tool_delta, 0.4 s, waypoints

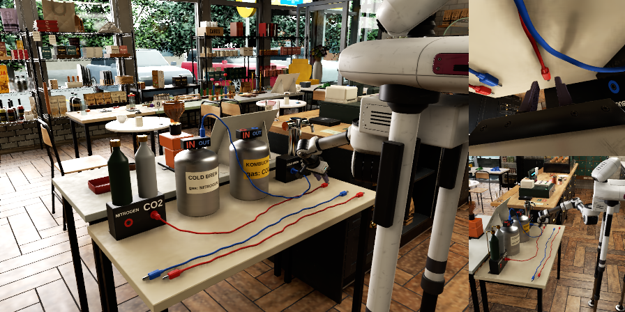R 394 570 1504, 48 77 42, -66 0 75, 32. Base. Camera 614, 0 29 96, 100 1 0

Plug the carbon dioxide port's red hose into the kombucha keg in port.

R506500530501500502500
